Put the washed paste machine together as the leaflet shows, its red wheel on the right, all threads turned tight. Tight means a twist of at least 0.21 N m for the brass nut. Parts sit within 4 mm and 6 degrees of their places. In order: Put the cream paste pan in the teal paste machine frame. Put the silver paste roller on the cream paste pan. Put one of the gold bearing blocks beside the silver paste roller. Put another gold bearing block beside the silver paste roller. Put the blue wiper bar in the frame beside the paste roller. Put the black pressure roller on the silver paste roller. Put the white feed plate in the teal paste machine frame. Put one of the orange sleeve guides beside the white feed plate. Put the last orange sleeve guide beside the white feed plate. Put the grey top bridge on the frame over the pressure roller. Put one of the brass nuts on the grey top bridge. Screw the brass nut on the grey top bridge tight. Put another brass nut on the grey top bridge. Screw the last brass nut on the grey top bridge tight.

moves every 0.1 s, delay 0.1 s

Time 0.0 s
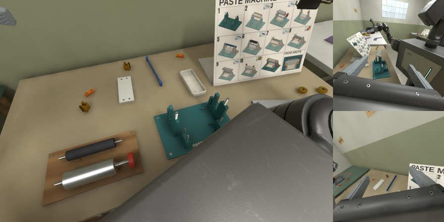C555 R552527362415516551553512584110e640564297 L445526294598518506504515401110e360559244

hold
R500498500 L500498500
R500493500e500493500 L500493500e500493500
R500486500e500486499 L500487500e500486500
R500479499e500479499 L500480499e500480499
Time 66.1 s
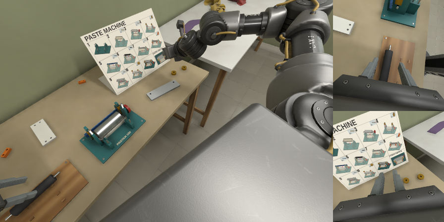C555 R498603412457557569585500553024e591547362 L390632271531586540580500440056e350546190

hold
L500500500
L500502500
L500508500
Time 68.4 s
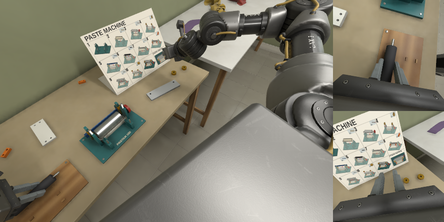C555 R498603412457557569585500553024e591547362 L390642272530587540580500440029e349552193

L507456508e501474503
L512453516e501471513
L518455524
L523461532
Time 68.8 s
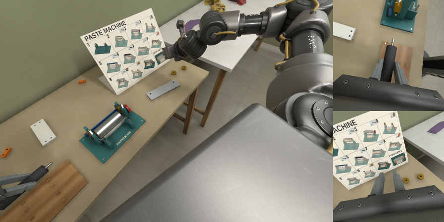C555 R497603412457557569585500553024e591547362 L393625276530587540580501440029e349543194

L527467536
L529474540500500499500
L531479542e511480551
L532484543e516482555
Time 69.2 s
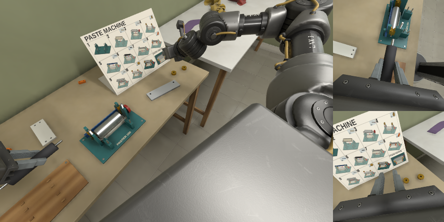C555 R497604412457557569585500553024e591547362 L404613291530587539580500440029e351534211

L533488544
L533493544
L533497544
L533502544
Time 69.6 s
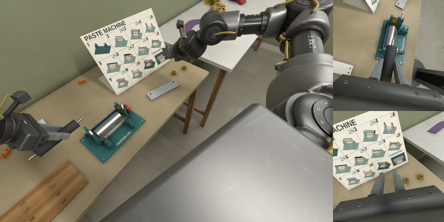C555 R497603412457557569585500553024e590547362 L418608310530587539580500439029e358528234

L532505544501499500500e528502549
L532510543e530505547
L531515542
L527523536
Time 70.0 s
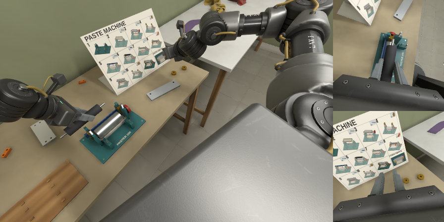C555 R497604412457557569585500553024e590547362 L431612328530587540580500440029e369529254

L520527528
L511527516
L504522506
L500513500
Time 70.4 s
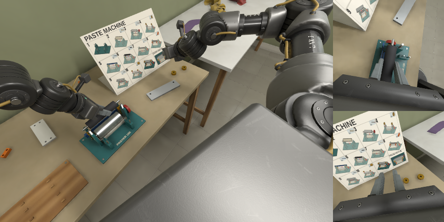C555 R497604412457558569585500553024e590547362 L439622338530587540580500440029e379537267

hold
L499500500
hold
hold
hold
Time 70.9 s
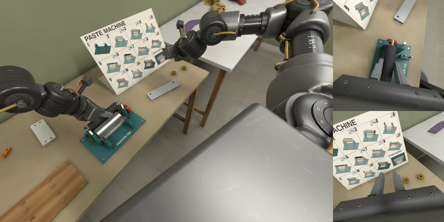C555 R497604412457557569585500553024e590547362 L439624338530586540580500440029e379540268

hold
L500500498
L500501498499501500500
L500503498
L500503499
L500504499
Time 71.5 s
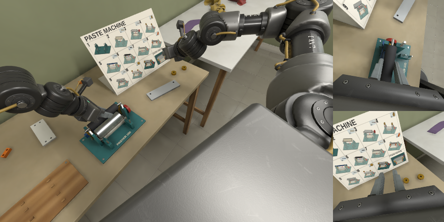C555 R497604412457557569585500553024e591547362 L439625338531587539580499439029e379541268

L500504500500500501500
L500505500
L500505500
L500505499
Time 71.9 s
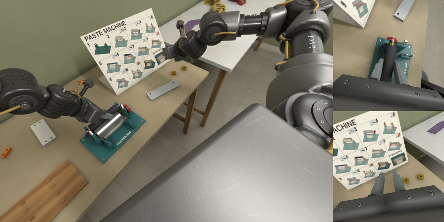C555 R497604412457557569585500553024e591547362 L439627338530587539580500439029e379542268

L500504499
L500504499
L500504500
L500505500
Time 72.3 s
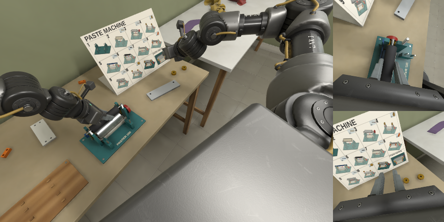C555 R497604412457557569585500553024e591547362 L439629338530587539580500439029e379543269

L500505500
hold
hold
hold
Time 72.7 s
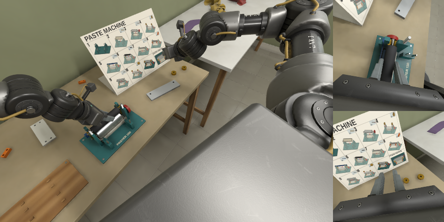C555 R497604412457557569585500553024e591547362 L439631338530587540580500439029e379545269

hold
R507499495499500499500 L500500500500500500510
R514497490497500498500 L500499500500500500508
R522495486494500497500 L500492499
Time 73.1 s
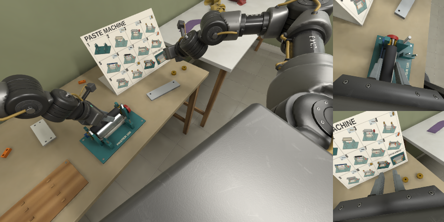C555 R499603411457559569585500553024e591547362 L439631338530587540580500439039e379545269

R526495483492500496500 L500483499
R524496485494501496500 L499476499500499500500
R518498488496500497500 L496473498500498500500e497479494
R509500494 L486468496502495498500e490476485
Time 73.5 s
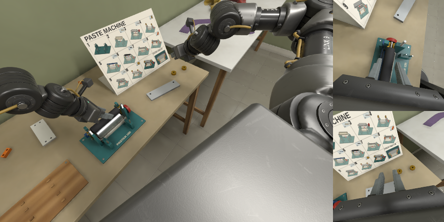C555 R509602405460566564585500553024e597545358 L438624338530587540580500440037e378541268

R504500498499500499500e502496499 L476465493504491497500e480479474
L467468489506487496500e473487466
L464475487507484496500e472493463
L462482486507483496500e474498463
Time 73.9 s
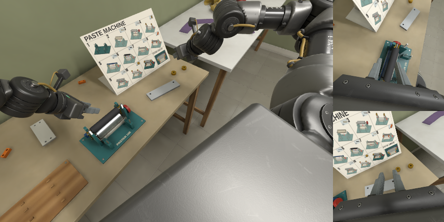C555 R510601404461567563585500553024e599544357 L430612335527584547586500450037e371533258

L464486487507484497500e477500465
L464489489508484497500e479501465
L464491488508484498500e481504466
L462493487508483498500e483507467
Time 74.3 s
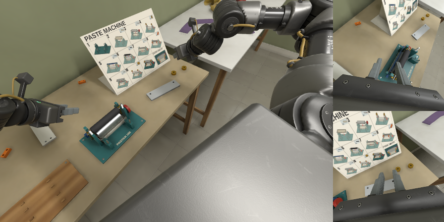C555 R510602404461567563585500553024e599543357 L413605329517575563597500474037e362532243

L460493486508483499500
L456494485508483499500
L455495484508485500500
L454496484507487500500
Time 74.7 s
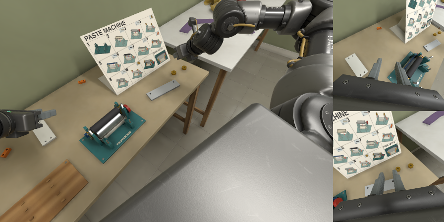C555 R510601404461567563585500553024e599543357 L396602323502567574600500498037e355535229

L456497485505489500500e490509462
L465498488503493500500e494504472
L476499492502497501500
L488500496
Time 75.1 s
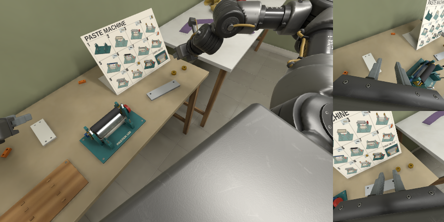C555 R510601404461567563585500553024e599543357 L380601317492562578599499511037e351539214

hold
hold
hold
B504500504
B516500517
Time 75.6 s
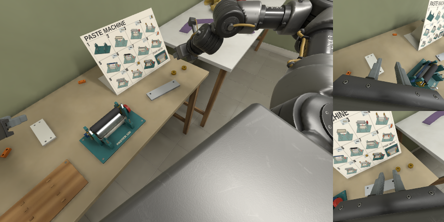C555 R510601404461567563585500553024e599543357 L378601317491562578599500511037e350540211

B532501533
R494503503 L495503502 B545502546
B550502550
L496503501 B544502544
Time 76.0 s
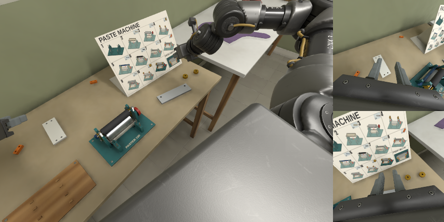C554 R510601404460567563585500553024e593544362 L377600317491562578599501511037e347540211

B532501533
L505495495 B516501516
R507496496 L505496497 B504500493
B499500472
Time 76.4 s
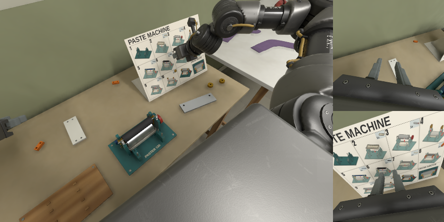C555 R510602404461568563585500553024e600543356 L378602316492562578599500511037e352540210

L503499502 B499500455
R501502502 B500500445
B500500443
L500500500 B500500452
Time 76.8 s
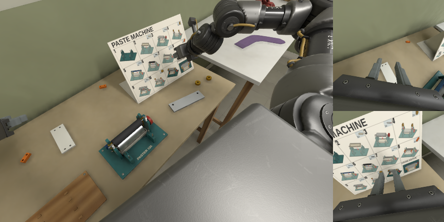C555 R511601404461567563585500553024e599543357 L378601317491562578599500511037e350540211

B500500468
B500500487
R496499499 L497500498
hold
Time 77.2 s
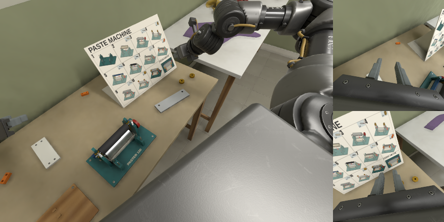C555 R510601404461567563585500553024e599544357 L378601317491562578599501511037e350540212

L499500499
hold
hold
hold
